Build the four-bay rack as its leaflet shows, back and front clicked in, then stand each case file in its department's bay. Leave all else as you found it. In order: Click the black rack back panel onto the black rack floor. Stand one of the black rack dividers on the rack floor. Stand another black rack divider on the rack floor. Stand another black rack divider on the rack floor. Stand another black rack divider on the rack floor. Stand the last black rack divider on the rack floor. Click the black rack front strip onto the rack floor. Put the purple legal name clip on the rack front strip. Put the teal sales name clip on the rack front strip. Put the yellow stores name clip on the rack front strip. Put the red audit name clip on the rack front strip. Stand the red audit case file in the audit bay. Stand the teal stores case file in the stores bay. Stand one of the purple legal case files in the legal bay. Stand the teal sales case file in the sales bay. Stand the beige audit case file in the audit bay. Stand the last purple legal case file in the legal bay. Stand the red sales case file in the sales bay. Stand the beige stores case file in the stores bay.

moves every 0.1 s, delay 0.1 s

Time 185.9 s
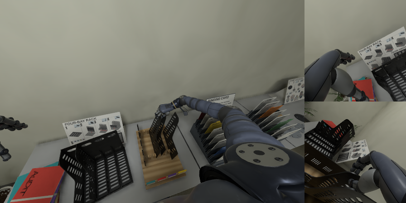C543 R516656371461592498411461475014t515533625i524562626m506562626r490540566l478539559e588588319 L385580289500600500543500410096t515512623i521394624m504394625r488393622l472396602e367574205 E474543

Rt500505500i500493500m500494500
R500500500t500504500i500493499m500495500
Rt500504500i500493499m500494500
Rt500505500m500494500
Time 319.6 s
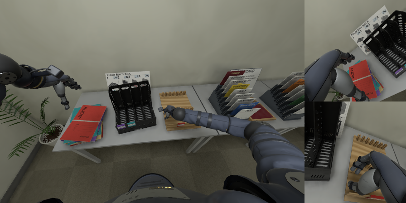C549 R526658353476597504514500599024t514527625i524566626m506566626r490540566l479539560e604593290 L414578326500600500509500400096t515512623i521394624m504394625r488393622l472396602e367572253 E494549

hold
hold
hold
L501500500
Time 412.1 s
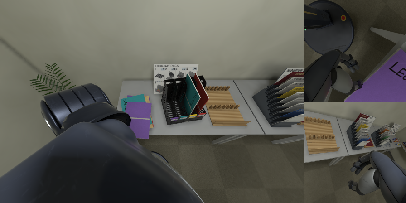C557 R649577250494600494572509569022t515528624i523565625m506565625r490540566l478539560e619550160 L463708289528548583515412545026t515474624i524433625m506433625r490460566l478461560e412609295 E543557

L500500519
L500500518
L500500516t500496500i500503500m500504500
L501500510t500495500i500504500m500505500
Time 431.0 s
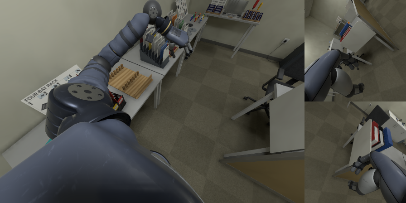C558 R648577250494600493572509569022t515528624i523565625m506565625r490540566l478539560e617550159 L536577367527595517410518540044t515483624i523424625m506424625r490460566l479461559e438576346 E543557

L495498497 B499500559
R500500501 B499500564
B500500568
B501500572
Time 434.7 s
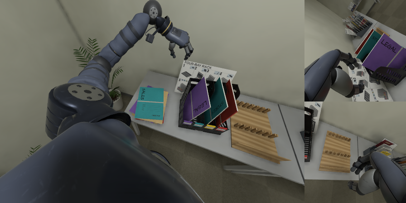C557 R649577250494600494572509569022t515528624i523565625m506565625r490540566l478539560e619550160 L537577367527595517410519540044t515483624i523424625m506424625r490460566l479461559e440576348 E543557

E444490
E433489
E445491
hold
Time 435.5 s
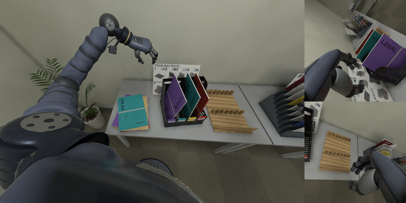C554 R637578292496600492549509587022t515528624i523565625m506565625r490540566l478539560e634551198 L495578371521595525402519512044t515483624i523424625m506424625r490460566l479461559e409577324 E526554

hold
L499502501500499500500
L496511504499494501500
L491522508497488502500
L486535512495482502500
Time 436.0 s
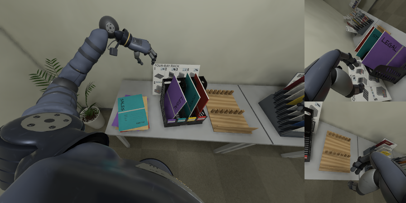C554 R637578292496600492549509587022t515528624i523565625m506565625r490540566l478539560e634551198 L493581373518595525402518505044t515483624i523424625m506424625r490460566l479461559e407577323 E526554

L482545516494478502500
L481550518494475503500
L480552519494473504500
L480553520494473504500
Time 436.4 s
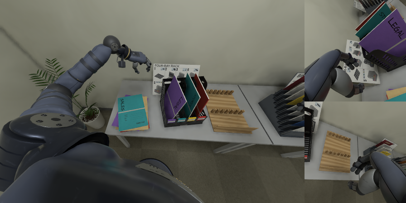C554 R637578292496600492549509587022t515528624i523565625m506565625r490540566l478539560e635551198 L485601380507598520406513470044t515483624i523424625m506424625r490460566l479461559e402581317 E526554

L480552520494473504500
L481551519494474503500
L481550519494475501500
L480550519494475500500
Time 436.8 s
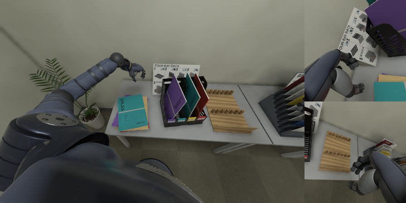C554 R637578292496600492549509587022t515528624i523565625m506565625r490540566l478539560e634551198 L476624388496599510424504435044t515483624i523424625m506424625r490460566l479461559e402586314 E526554

L479551519494474499500
L479552520494473498500
L479553520493473498500
L478553520493473498500
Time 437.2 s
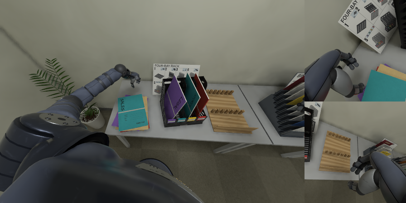C554 R637578292496600492549509587022t515528624i523565625m506565625r490540566l478539560e634551198 L467646396497600498456497410044t515483624i523424625m506424625r490460566l479461560e407595312 E526554

L479552520494473498500
L482550518495477498500
L485546514496481499500
L490539509497487499500
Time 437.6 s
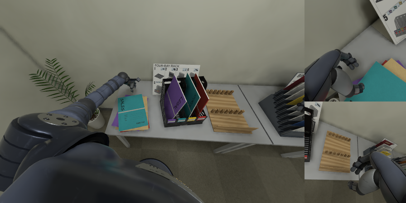C554 R637578292496600492549509587022t515528624i523565625m506565625r490540566l478539560e634551197 L458669404503599488490488401044t515483624i523424625m506424625r490460566l479461560e419602313 E526554

L495533506499492500500
L498528503500496500500
L500524501
L500514501
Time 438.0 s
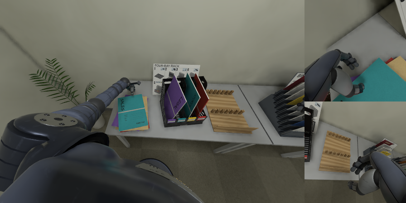C554 R637578292496600492549509587022t515528624i523565625m506565625r490540566l478539560e634551198 L456683406505599486501486401044t515483624i523424625m506424625r490460566l479461560e430605316 E526554

hold
hold
hold
L500507500500499500500
L500514499
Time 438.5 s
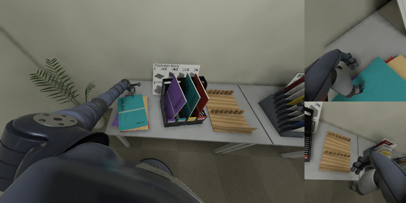C554 R637578292496600492549509587022t515528624i523565625m506565625r490540566l478539560e634551198 L456685406505599486501486401044t515483624i523424625m506424625r490460566l479461560e432605317 E526554

L501513496
L500508493
L499505489
L499501486
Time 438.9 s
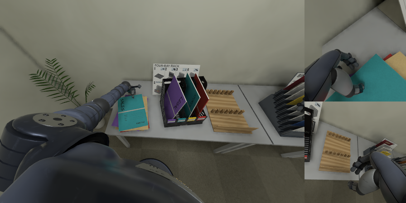C554 R637578292496600492549509587022t515528624i523565625m506565625r490540566l478539560e634551197 L456690404505599486502486401044t515483624i523424625m506424625r490460566l479461560e434606316 E526554

L499500479
L499500471
L499501466i500502500
L499502464
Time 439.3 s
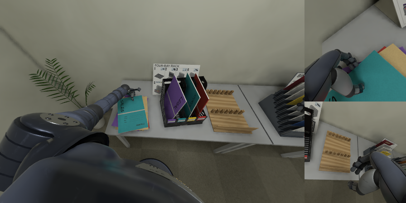C554 R637578292496600492549509587022t515528624i523565625m506565625r490540566l478539560e634551197 L456690396505599487502487401046t515483624i523422625m506423626r490460566l479461560e425610308 E526554

L499502464e474503477
L499501466
L499494477i500503500
L500486488499501501500t500496501i500501500m500505500
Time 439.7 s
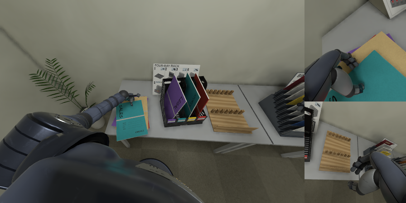C554 R637577292496600492549509587022t515528624i523565625m506565625r490540566l478539560e634551198 L455690381505599487502487401046t515483624i524422625m506423626r490460566l479461560e414612298 E526554

L502483491499506503500i500499500m500506500
L502485486499512506500t500495500
L504490477500518509500t500495500m500506500
L505495471500523512500t500495500
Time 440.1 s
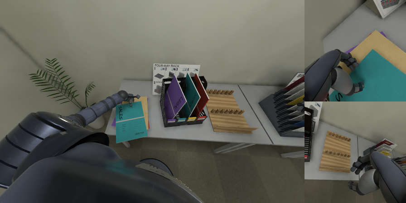C554 R637577292496600492549509587022t515528624i523565625m506565625r490540566l478539560e634551198 L456684375499599487493486401039t515480625i524423625m506428626r490460566l479461560e408609296 E526554

L505498467499525513500t500496500
L505498467499526513500t500495499i500504500m500503499
L505498466499526513500t499498500m500501500
L505498466500525513500i500505500
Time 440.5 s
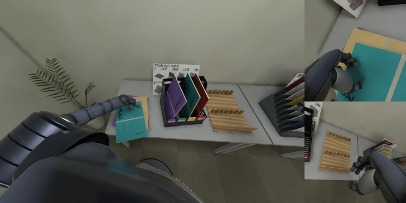C554 R637577292496600492549509587022t515528624i523565625m506565625r490540566l478539560e634551198 L457682362475597492461482410031t516474625i524423625m506433625r490460566l479461560e401604294 E526554

L505499465500525513500i500505500m500499500
L505499465499526513500i500505500
L505498466499526513500t500498500i500501500m500500499
L505499465500526514500t500501500i500503500m500499500
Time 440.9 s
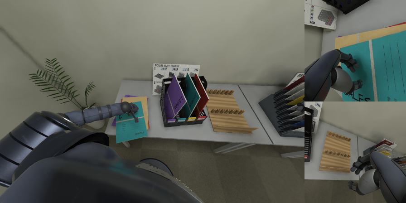C554 R637577292496600492549509587022t515528624i523565625m506565625r490540566l478539560e634551198 L458681347456589506434472431027t515473625i524430625m506433625r490460566l479461560e397601293 E526554

L504499465500526514500t500501500
L504499465499525513500m500500501
L503499465499525513500
L503499465500526513500
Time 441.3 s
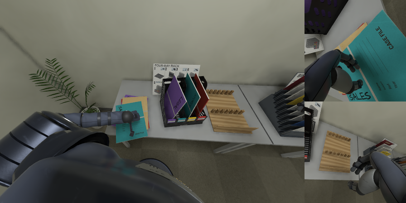C554 R637577292496600492549509587022t515528624i523565625m506565625r490540566l478539560e634551198 L460680332444579526419456460027t515474625i524432625m506432625r490460566l479461560e396600293 E526554

L503499465500526513500
L503499465500525514500
L503499465500525514500
L502498465500525513500
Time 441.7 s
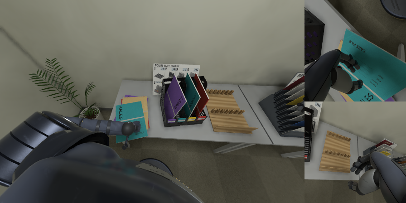C554 R637577292496600492549509587022t515528624i523565625m506565625r490540566l478539560e634551198 L461679318444567549421439492026t515474625i524433625m506433626r490460566l479461560e396601291 E526554

L501498465500525513500e505505498
L501499465499525514500
L502499466499526514500
L502500467500525513500
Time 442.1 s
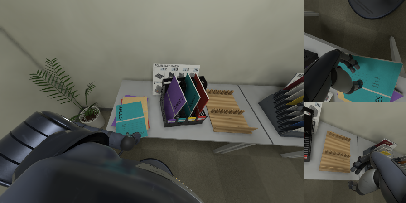C554 R637578292496600492549509587022t515528624i523565625m506565625r490540566l478539560e634551198 L462678303454556569438425520026t515474625i524433625m506433626r490460566l479461560e398604290 E526554

L501504475500521511500
L500508484500518510500
L501511492500516508500
L502514496499514507500
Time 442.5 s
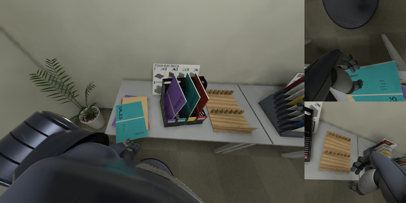C554 R637578292496600492549509587022t515528624i523565625m506565625r490540566l478539560e634551198 L463679293471549582462415537026t515474625i524433625m506433626r490460566l479461560e401607288 E526554

L501517500500513507500
L501519501500513507500
L502519502500513507500
L502519502499513507500
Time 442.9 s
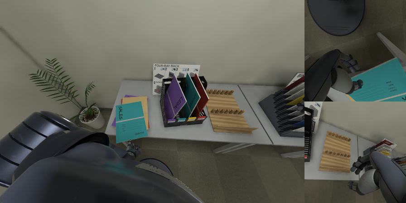C554 R637578292496600492549509587022t515528624i523565625m506565625r490540566l478539560e634551198 L464686292483547587480412543026t515474625i524433625m506433626r490460566l479461560e404610288 E526554

L501518502499512506500
L501515502500510505500
L501509501500506503500
hold
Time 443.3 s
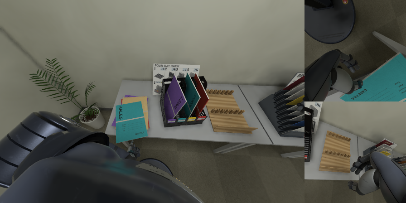C554 R637578292496600492549509587022t515528624i523565625m506565625r490540566l478539560e634551198 L465694293495546589497411545026t515474625i524433625m506433626r490460566l479461560e407612289 E526554

hold
hold
L497499506500503500500
L495499511500507500500
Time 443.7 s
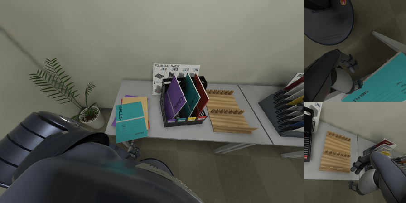C554 R637578292496600492549509587022t515528624i523565625m506565625r490540566l478539560e634551198 L465695293496546589498411546026t515474625i524433625m506433626r490460566l479461560e408612289 E526554

L495500513500509499500
L496500513500509499500
L496500513500508500500
L495500513500508500500
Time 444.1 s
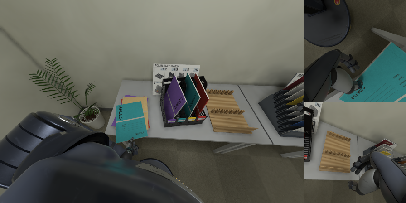C554 R637578292496600492549509587022t515528624i523565625m506565625r490540566l478539560e634551197 L464695299508546589504411545026t515474625i524433625m506433626r490460566l479461560e405608292 E526554

L495500512500509500500
L496500511500508500500t500495500i500504500m500505500
L497500507500504500500t500494500i500505500m500506500
L499500502t500494500i500505500m500506500
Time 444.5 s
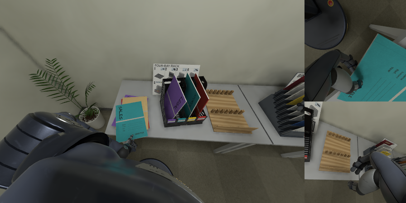C554 R637578292496600492549509587022t515528624i523565625m506565625r490540566l478539560e634551198 L462695304518545587509411545022t515472625i524434626m506435626r490460566l479461560e402604296 E526554

Lt500494500i500505500m500506500
Lt500495500i500505500m500506500
Lt500495500i500505500m500506500
Lt500494500i500506500m500506500
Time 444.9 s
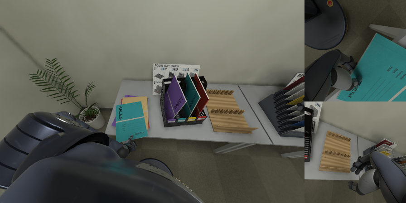C554 R637578292496600492549509587022t515528624i523565625m506565625r490540566l478539560e634551198 L462695304519546587509411545009t515465625i524441626m506443626r490460566l479461560e401603296 E526554

Lt500499500i500506500m500506500
Li500506500m500501499
Lt501488496i499505498m500506497r500500499l500500499
Lt502476492i498508496m499508495r500500497l500500497
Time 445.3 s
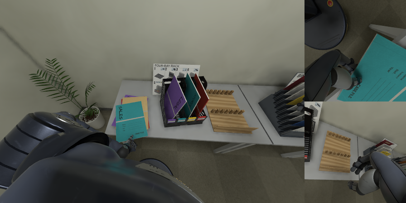C554 R637578292496600492549509587022t515528624i523565625m506565625r490540566l478539560e634551198 L462695304518546587509411545006t515466626i524444627m506446626r490460566l479461559e401603296 E526554

Lt504469487i497512494m499512494l501500497
Lm499513493r500500497
Li497512495r500500497l501499498
Lt503473488m498514492l500500498
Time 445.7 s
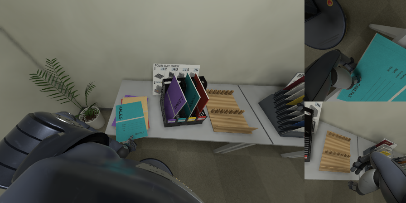C554 R637578292496600492549509587022t515528624i523565625m506565625r490540566l478539560e634551198 L462695304519545587509411544002t515462625i524445625m508446626r490460563l479461557e401603296 E526554

Lr500500497l500500498
Lr500500497l500500498
hold
Lr500499497l500499498
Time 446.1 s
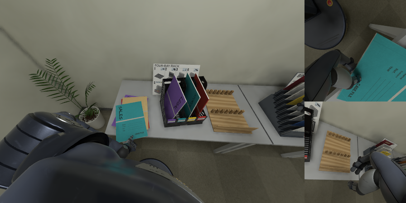C554 R637578292496600492549509587022t515528624i523565625m506565625r490540566l478539560e634551198 L462695304519545587509411544002t515462625i523445625m508446626r490460559l479460554e401603296 E526554

hold
hold
L499486503498500498500r499499499l500499499
L498469506496500496500
L497454511494499494500
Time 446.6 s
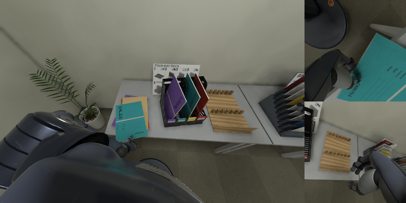C554 R637578292496600492549509587022t515528624i523565625m506565625r490540566l478539560e634551198 L462690305520546586507411546001t515462625i523445625m508446626r490459557l478459552e400601297 E526554

L498444515492499493500r500499499
L502440520492496492500
L508441526493491492500
L518448535493485492500
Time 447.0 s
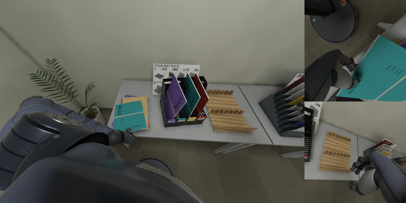C554 R637578292496600492549509587022t515528624i523565625m506565625r490540566l478539560e635551198 L462667312521554582495417556001t515462625i523446625m508446625r490458556l478458551e390583302 E526554

L526456542493480492500
L531462546494476493500e517498524
L533465548494474493500e524505526
L533466550494473493500
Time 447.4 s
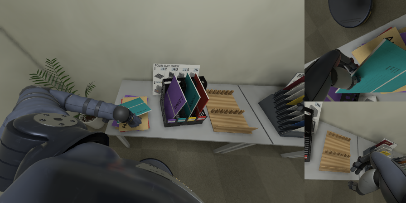C554 R637578292496600492549509587022t515528624i523565625m506565625r490540566l478539560e634551198 L473648330502561579468425558000t515462625i523447625m508447625r490458556l478459551e392575310 E526554

L530466549493473492500t505472488i498509497r500499500l500500499
L521464549493474490500
L509462550493474488500
L492462549493475486500
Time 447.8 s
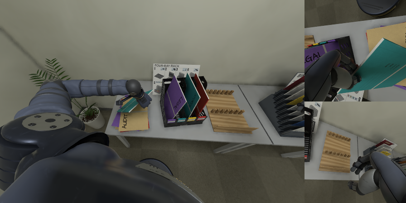C554 R637578292496600492549509587022t515528624i523565625m506565625r490540566l478539560e634551197 L483633351481571568437438547000t515462625i523447625m508447625r490457556l478458551e402577319 E526554

L480461547493477484500
L477457544493478482500
L484452538494479482500t503472488i499510496m498512495
L503447524496483485500
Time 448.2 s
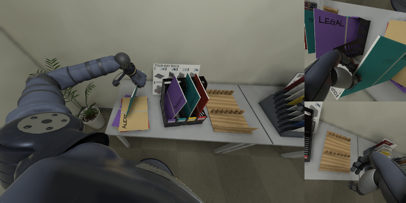C554 R637577292496600492549509587022t515528624i523565625m506565625r490540566l478539560e635551197 L476615371479583551411462526000t517463625i523446625m507449624r490457556l478459551e398569318 E526554

L522444508498488489500t501472487i498511495m498509496
L535446496499492492500
L540448491500494493500
L540449489500494494500e529491523
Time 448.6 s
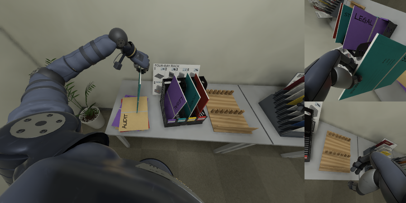C554 R637578292496600492549509587022t515528624i523565625m506565625r490540566l478539560e634551197 L486592373485588544403478511000t517462625i524446625m507449625r490457556l478459550e401566323 E526554

L539449489500495494500t500472487
L539449489500495494500
L540449489500495494500
L541449489500495494500t499473488
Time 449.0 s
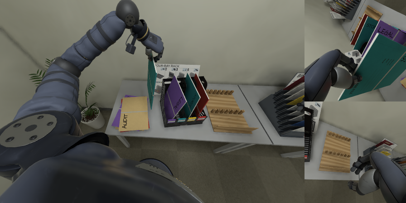C554 R637578292496600492549509587022t515528624i523565625m506565625r490540566l478539560e635551197 L504570369490590543401488503000t517462625i523445625m507448625r490457556l478459550e416561333 E526554

L541449488500495493500
L540449488500495493500
L539449489501495493500
L539449489501495493500
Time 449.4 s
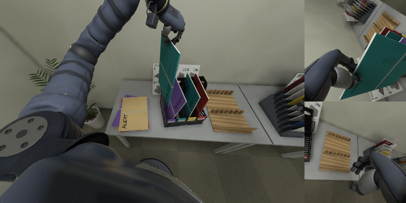C554 R637578292496600492549509587022t515528624i523565625m506565625r490540566l478539560e634551197 L522548364496591542400498495000t517462625i523446625m507448625r490457556l478459550e435552340 E526554

L540451489500495494500
L542461488500498494500
L543475487501501494500
L536490488501503494500
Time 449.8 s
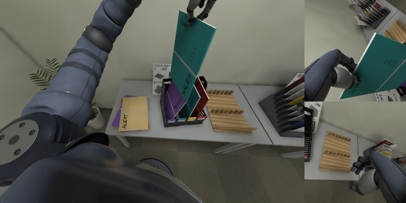C554 R637578292496600492549509587022t515528624i523565625m506565625r490540566l478539560e634551198 L540529359503591542401507491000t516462625i523446625m507448626r490457556l478459550e454539342 E526554

L527500491501504496500t498473488
L513504496
L503501499500501499500
L499499500500500499500
